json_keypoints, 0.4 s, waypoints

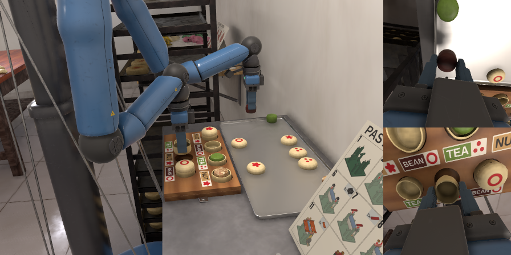R 235 5 73, 0 0 -100, 0 -100 0, 46. L 516 270 90, 0 0 -100, -9 -100 0, 39. Base. Camera 242 -934 544, 3 91 -40, 100 -6 -7
{"right": {"points": [234.6, 4.7, 192.9, 234.9, 37.8, 72.8, 234.7, -28.7, 72.9]}, "left": {"points": [516.1, 269.9, 209.8, 513.5, 240.8, 89.8, 518.5, 299.4, 89.9]}, "base": [0.0, 0.0, 0.000]}

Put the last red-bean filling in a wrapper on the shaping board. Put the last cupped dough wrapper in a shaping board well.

{"right": {"points": [236.1, 5.0, 171.0, 235.9, 37.2, 51.0, 235.8, -27.5, 51.1]}, "left": {"points": [515.9, 270.0, 209.9, 513.6, 242.0, 89.8, 518.4, 298.3, 89.9]}}
